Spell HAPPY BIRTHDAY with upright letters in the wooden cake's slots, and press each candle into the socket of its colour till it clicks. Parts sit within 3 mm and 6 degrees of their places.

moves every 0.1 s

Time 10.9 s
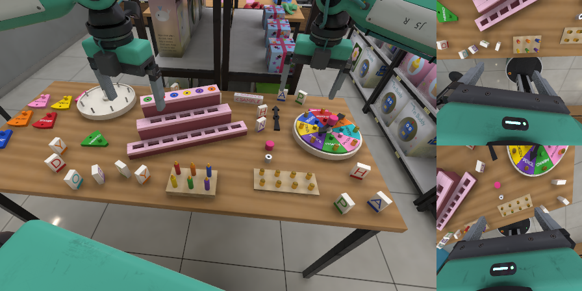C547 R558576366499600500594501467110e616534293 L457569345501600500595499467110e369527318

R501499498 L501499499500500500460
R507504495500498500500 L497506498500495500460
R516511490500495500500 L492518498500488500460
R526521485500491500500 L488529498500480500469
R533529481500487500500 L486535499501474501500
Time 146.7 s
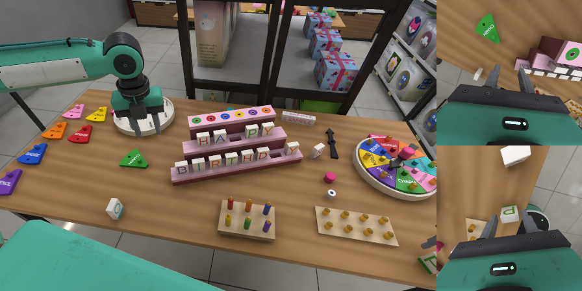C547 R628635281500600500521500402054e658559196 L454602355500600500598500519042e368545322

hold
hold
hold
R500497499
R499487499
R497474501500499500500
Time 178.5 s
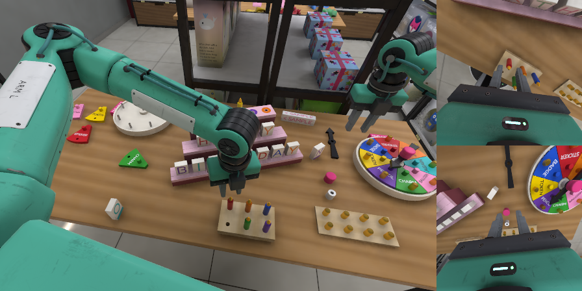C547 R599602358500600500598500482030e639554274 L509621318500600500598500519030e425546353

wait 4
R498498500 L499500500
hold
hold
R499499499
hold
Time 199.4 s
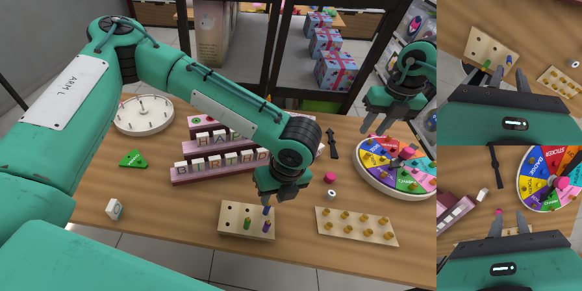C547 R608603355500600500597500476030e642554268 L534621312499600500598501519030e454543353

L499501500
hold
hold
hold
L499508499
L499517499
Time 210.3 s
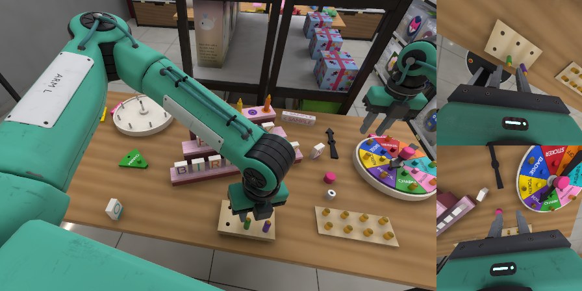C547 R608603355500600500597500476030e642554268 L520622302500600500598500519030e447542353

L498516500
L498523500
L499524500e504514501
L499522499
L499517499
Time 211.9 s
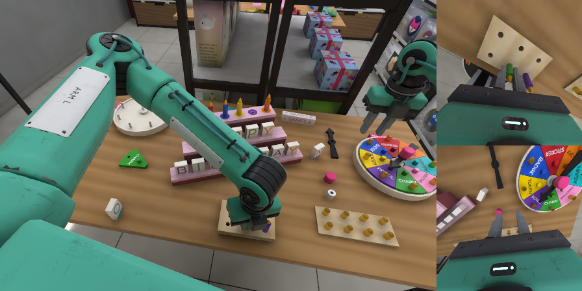C547 R608602355500600500597500476030e642554268 L519636302500600500598500520014e449551354

L499481500
L495470506
L490462517e473474498
L484461528e462473496
L480465536
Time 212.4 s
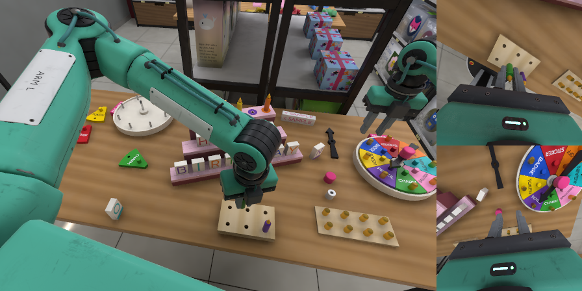C547 R608602355500600500597500476030e642554268 L515619312500600500598500520014e438540353

L478470540
L477473543
L477475543500500500500
L477477544
L476479544
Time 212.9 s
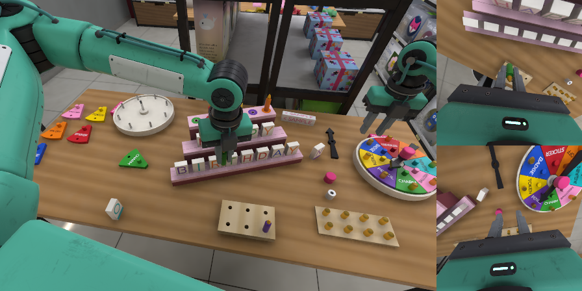C547 R608602355500600500597500476030e642554268 L504605336500600500598500520014e414535349

L476480544e474497490
L476481545e477496490
L476483545e482499492
L476485545500500500500e485500493
L476486546
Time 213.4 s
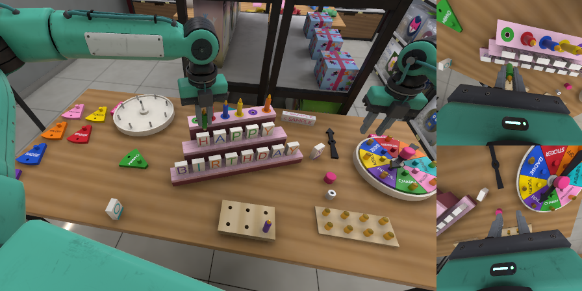C547 R608602355500600500597500476030e643554268 L492596361500600500598500520014e401533343

L479490540
L483496532
L489503520
L495508508
L499509500
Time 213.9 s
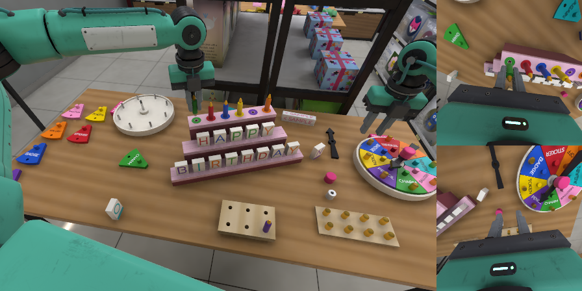C547 R608602355500600500597500476030e643554268 L486597374500600500598500520014e398536342

L501507499
L501504499
hold
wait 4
L500499498
hold
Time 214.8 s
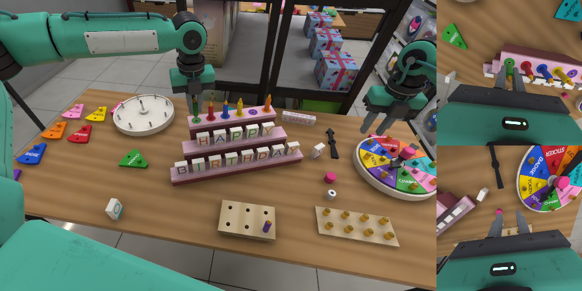C547 R608602355500600500597500476030e643554268 L486599374500600500598500520014e398537343

hold
L500499499
hold
hold
L500499499
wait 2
L500501498502500501500
L500502497503500502500
L500503498
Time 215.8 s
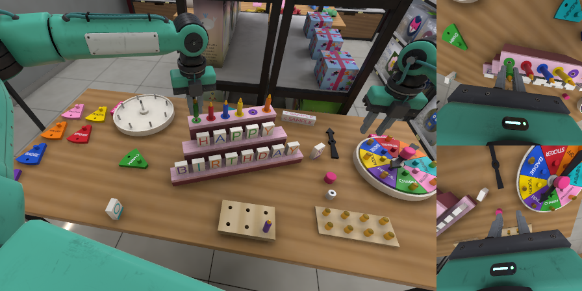C547 R608602355500600500597500476030e643554268 L486600373499600503598500520014e398536343

L500505499501500500500
L500506499
L499505499
hold
L500502499
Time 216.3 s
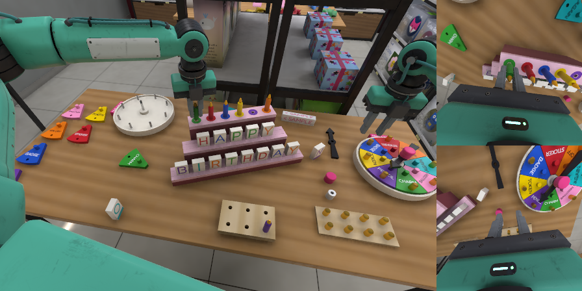C547 R608602355500600500597500476030e643554268 L486602374499600503598500520014e398537343

hold
L500500499
L500500499
L500504499
L500508499e503501502
L500509499
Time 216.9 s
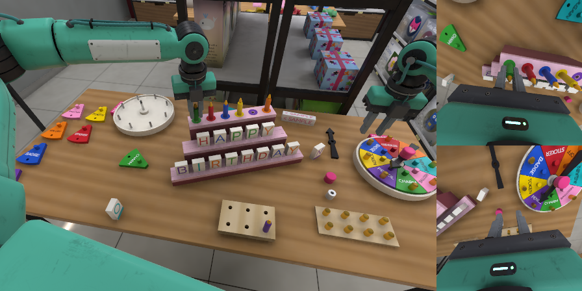C547 R608602355500600500597500476030e643554268 L486604374499600504598500520014e399538343

L500509499
L500507499
hold
L500503499
L500500499
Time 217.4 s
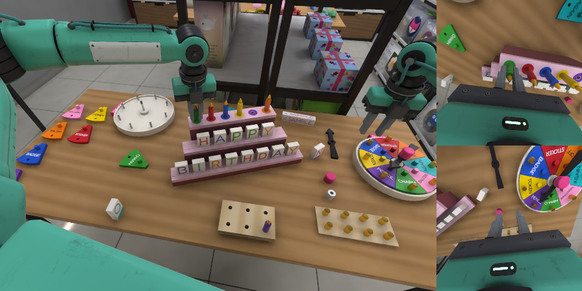C547 R608603355500600500597500476030e643554269 L486605374499600503598500520014e399538343

hold
hold
hold
hold
L500499499500500500516
hold
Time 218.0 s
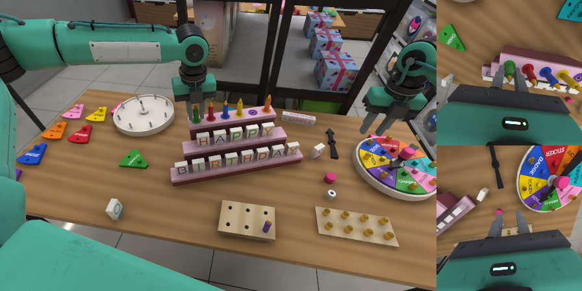C547 R608603355500600500597500476030e643554268 L486604374499600503598501520030e399538343

hold
L500499498
L500497498
L500487499
L500475499
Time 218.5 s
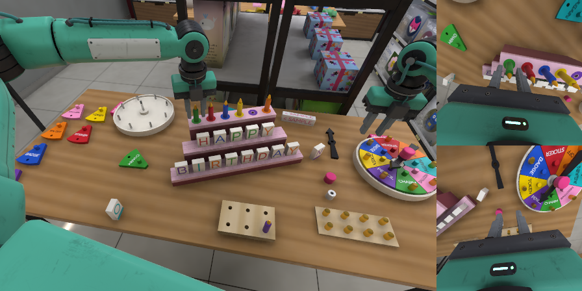C547 R608603355500600500597500476030e643554268 L486601373499600503598501520030e399537343

L501468498
L502469495
L510477484e507487500
L519487471e513489503
L526496460e517493506
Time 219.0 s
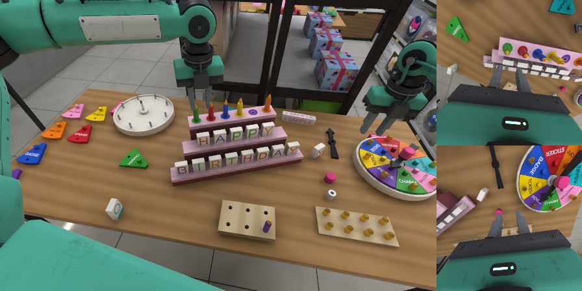C547 R608602355500600500597500476030e643554268 L492589365499600503598501520030e401531342

L529502455e521494508
L530506454499500499500e525496509
L530509454e526496509
L529511455
L529512456
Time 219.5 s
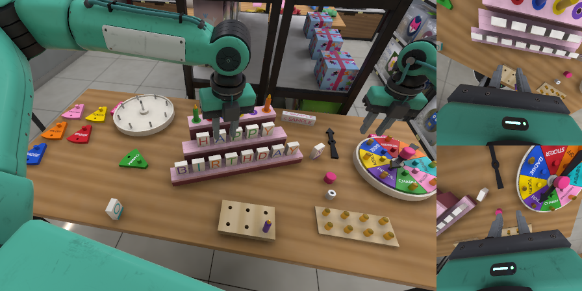C547 R608602355500600500597500476030e642554268 L507594340499600502598500520030e414528346

L529514456
L529515455
L528517456499501499500e542501507
L527519457
L527522458
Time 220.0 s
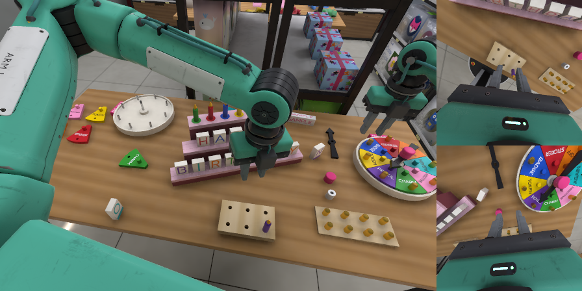C547 R608602355500600500597500476030e642554268 L522603316499600501598500519030e436528350

L526524460
L523528464
L519529470
L512526480
L505520490
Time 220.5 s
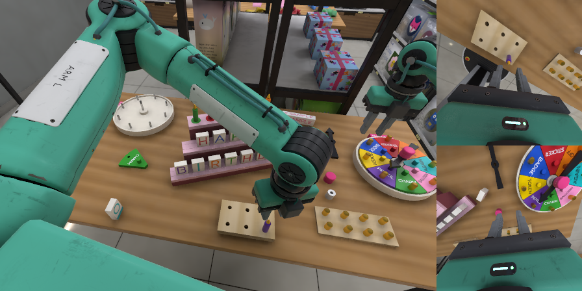C547 R608602355500600500597500476030e642554269 L532618300499600501598501519030e458535351

L500514497
L499508499
L499504499
L499502499e500499500
hold
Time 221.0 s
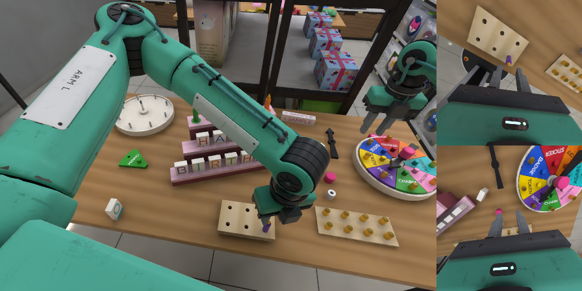C547 R608602355500600500597500476030e642554268 L532621300500600500598500519030e460538351

hold
hold
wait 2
L498500500
hold
L498499500
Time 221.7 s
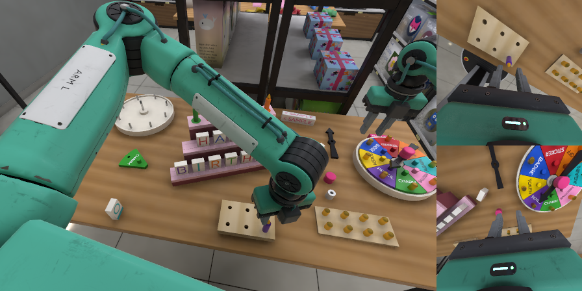C547 R608603355500600500597500476030e642554268 L532622300500600500598500519030e460537351

hold
hold
L498508500
L498517500
L498522500
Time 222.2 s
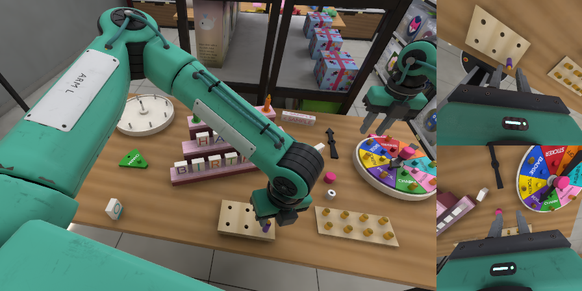C547 R608602355500600500597500476030e642554268 L531626300499600500598500519030e460540351

L498523500
L498521499
L499517499
L499511499
L499505499
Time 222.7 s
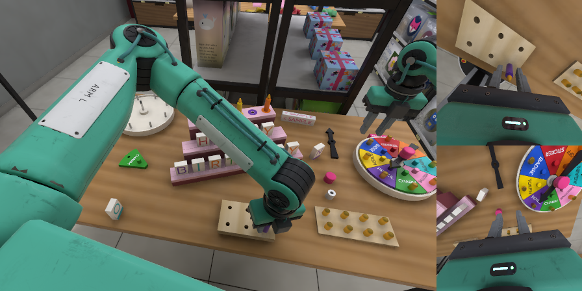C547 R608603355500600500597500476030e642554268 L531636300499600500598500519030e462547352

L499502499
hold
hold
hold
L499499500500500499470
hold
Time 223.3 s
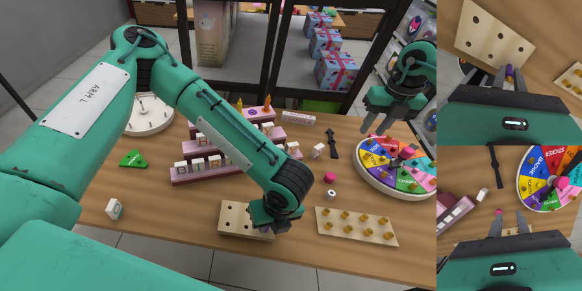C547 R608603355500600500597500476030e642554268 L531636300500600500598500519015e462547352

hold
hold
L499492499
L499480500e497486499
L499469508
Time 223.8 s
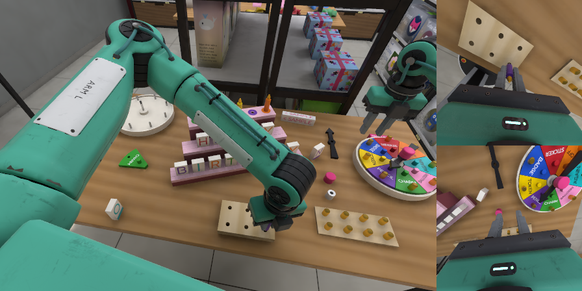C547 R608603355500600500597500476030e642554268 L531631301500600500598500519014e461545352

L498462521
L497462534
L497466542499499501500
L497470547
L497473549500500500500e475490499
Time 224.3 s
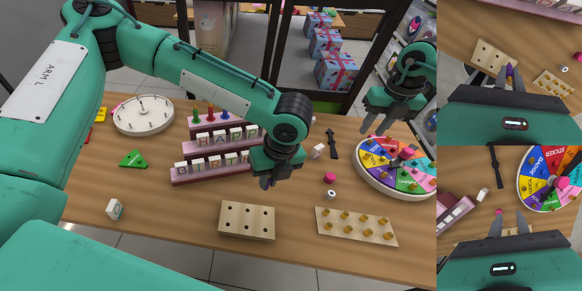C547 R608603355500600500597500476030e642554268 L531613322500600499598500520014e448535352

L497476550e480491498
L497477551
L497479551
L497481551
L497482552
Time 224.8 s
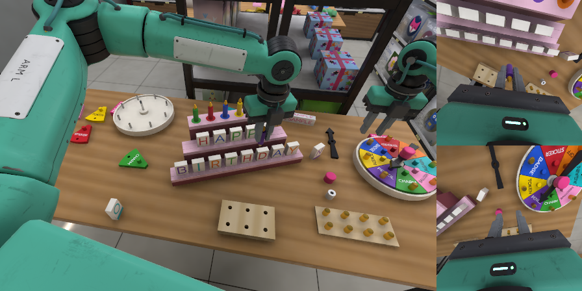C547 R608602355500600500597500476030e642554268 L531601351500600500598500519014e439532351

L497483552e501499500
L497484552e505499500
L498485552e510502501
L497490548e511503501
L498496539
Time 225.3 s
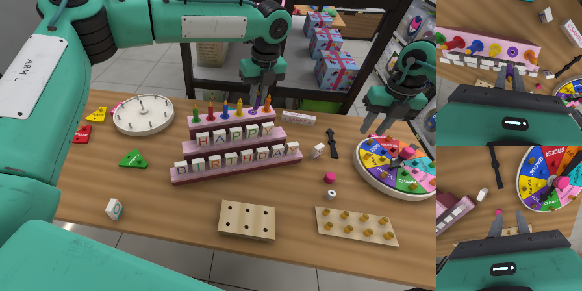C547 R608602355500600500597500476030e642554268 L531595378500600500598500519014e441532351

L498502525
L499508510
L499510501
L499508499500500500500
L499504499
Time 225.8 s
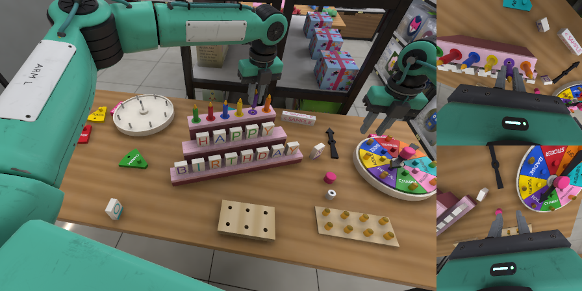C547 R608602355500600500597500476030e642554268 L531599383500600500598500519014e443535352

hold
hold
hold
hold
hold
L500499498
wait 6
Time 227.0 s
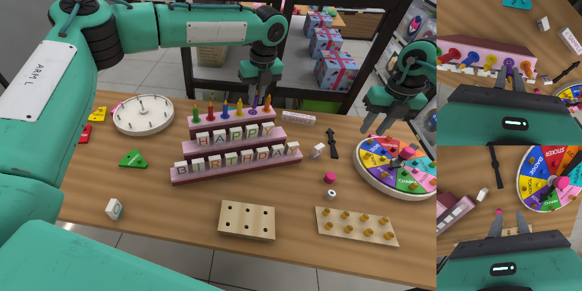C547 R608602355500600500597500476030e642554268 L531599383500600500598500519014e443535352

L498500499502500500500
L498502499504500501500
L498504499504500501500
L499504499
L499505499
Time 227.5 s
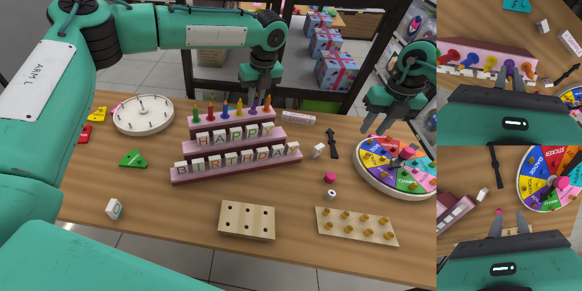C547 R608602355500600500597500476030e642554268 L531601383499600505598500519014e443535352

L499505499
L499503499
hold
hold
L499504499
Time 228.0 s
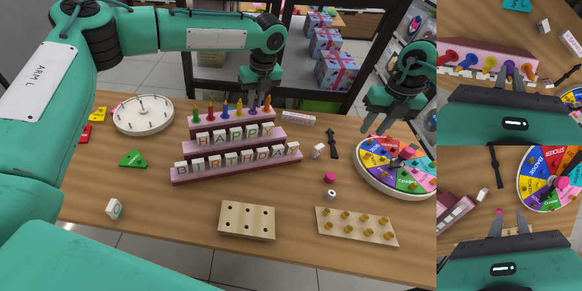C547 R608602355500600500597500476030e642554268 L531602383499600505598500519014e443536352

L499508499
L499509499
L499509499
L499508499
L499505499
L499503499
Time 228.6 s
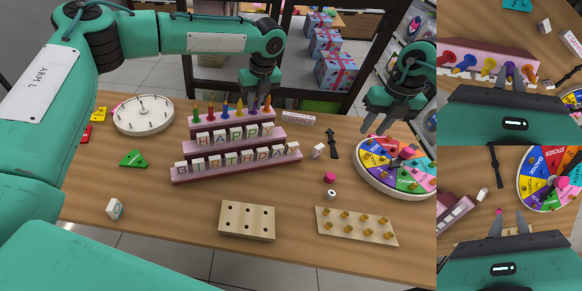C547 R608602355500600500597500476030e642554269 L531604383499600505598500519014e443537353

L499500499
L499499499
hold
hold
L499499499500500500516
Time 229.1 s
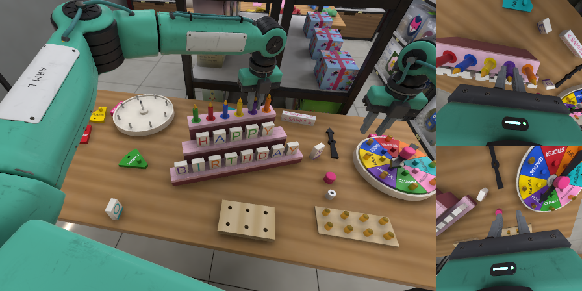C547 R608602355500600500597500476030e642554268 L531604383499600504598500519014e443537352

hold
hold
hold
L499493499e503495499
L499481499
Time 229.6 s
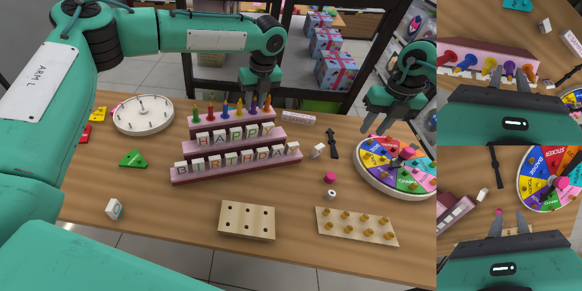C547 R608602355500600500597500476030e642554268 L531602383499600504598500519030e443536352

L500472499
L499469498
L501470491
L504474478
L507476465e502485496
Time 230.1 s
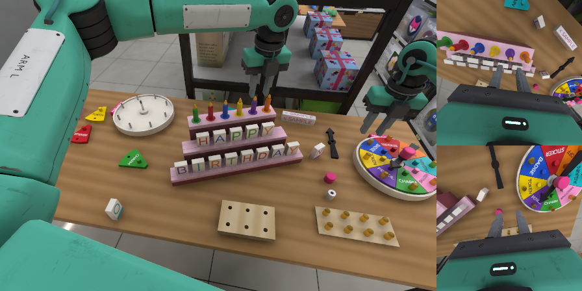C547 R608602355500600500597500476030e642554268 L532589378499600505598500519030e442529350

L509477457e503483495
L510478454e504482494
L510481454
L508484460
L505488470
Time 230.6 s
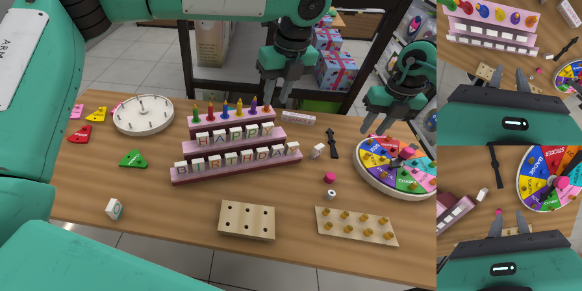C547 R608602355500600500597500476030e642554268 L537577354499600505598500519030e444520348

L502493482
hold
hold
hold
L499499499
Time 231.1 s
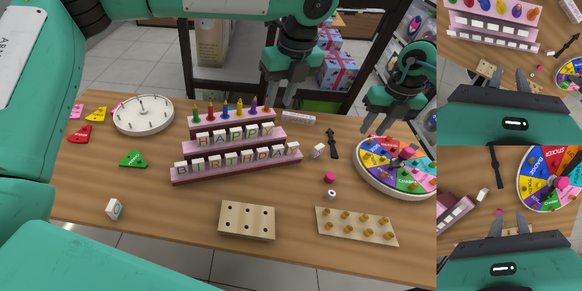C547 R608602355500600500597500476030e642554268 L537576351499600504598500519030e445519347

hold
hold
hold
hold
hold
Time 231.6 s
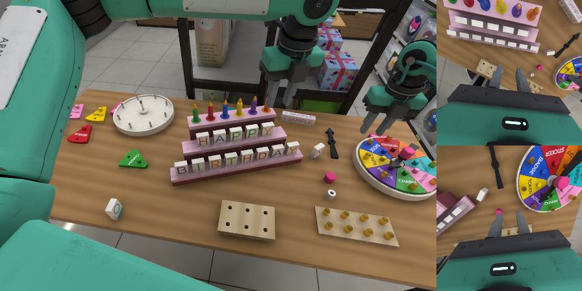C547 R608602355500600500597500476030e642554268 L537576351499600504598500519030e445519347

done
